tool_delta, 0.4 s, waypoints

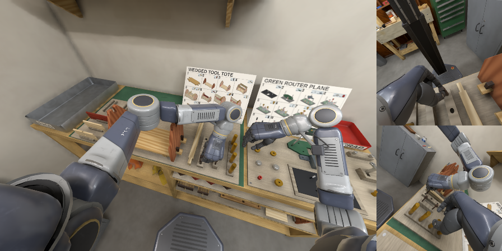R 252 449 278, -18 98 3, -97 -18 19, 11, tips 15 29 124, 15 66 125, 7 43 74, -10 40 66, -21 39 59. L 65 524 268, -26 96 14, 19 -9 98, 0, tips 15 -36 124, 16 -56 125, 7 -44 64, -10 -41 57, -22 -41 52. Base. Head 9 49. Camera 622, 0 75 66, 100 0 0

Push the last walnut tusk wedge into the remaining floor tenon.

R500500500500500500499t499501500i499500500m500500500r500500499l500500500 L506502481500500500500t501492498i501509498m500499498r499499499l500500500 B500500500
